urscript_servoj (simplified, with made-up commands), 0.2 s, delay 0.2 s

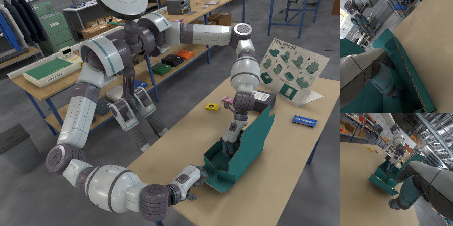R joints 62 54 -37 85 121 -74 -82, 701 -299 926, 10 41 -91, 0 91 41, 45, tips 21 13 153, 21 102 155, 9 55 92. L joints 103 38 -106 100 93 -33 -39, 674 9 823, 18 -1 -98, 0 100 -1, 51, tips 19 -9 153, 21 -106 155, 9 -55 93. Torso joints 477. Base. Camera 1049 -662 1673, -61 52 -60, 73 67 -17
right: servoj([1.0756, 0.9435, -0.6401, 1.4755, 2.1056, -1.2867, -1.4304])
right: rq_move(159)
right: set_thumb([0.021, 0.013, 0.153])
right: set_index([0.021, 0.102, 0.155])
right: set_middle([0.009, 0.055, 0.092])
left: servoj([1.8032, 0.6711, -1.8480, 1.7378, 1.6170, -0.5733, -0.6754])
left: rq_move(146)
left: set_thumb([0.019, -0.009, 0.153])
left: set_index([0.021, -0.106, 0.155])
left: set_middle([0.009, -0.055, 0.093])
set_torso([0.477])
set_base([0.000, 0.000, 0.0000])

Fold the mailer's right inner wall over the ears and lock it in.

right: servoj([1.1475, 0.9804, -0.7568, 1.7190, 1.7711, -1.1289, -1.0814])
right: rq_move(155)
right: set_thumb([0.021, 0.012, 0.153])
right: set_index([0.021, 0.105, 0.155])
right: set_middle([0.009, 0.055, 0.093])
left: servoj([1.7786, 0.6634, -1.8496, 1.7170, 1.6274, -0.5602, -0.6985])
left: rq_move(178)
left: set_thumb([0.029, -0.023, 0.153])
left: set_index([0.023, -0.104, 0.155])
set_torso([0.475])
set_base([0.000, 0.000, 0.0001])
